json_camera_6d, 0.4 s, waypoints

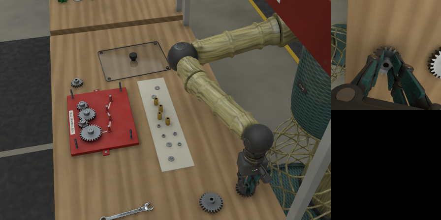R 270 247 1253, 1 71 71, -99 11 -10, 19. Base. Camera 1090, 0 -71 -71
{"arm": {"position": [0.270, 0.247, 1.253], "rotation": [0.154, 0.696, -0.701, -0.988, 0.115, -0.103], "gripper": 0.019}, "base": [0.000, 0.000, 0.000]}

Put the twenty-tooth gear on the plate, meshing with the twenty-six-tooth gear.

{"arm": {"position": [0.262, 0.210, 1.221], "rotation": [0.162, 0.694, -0.701, -0.987, 0.121, -0.109], "gripper": 0.011}, "base": [0.000, 0.000, 0.000]}
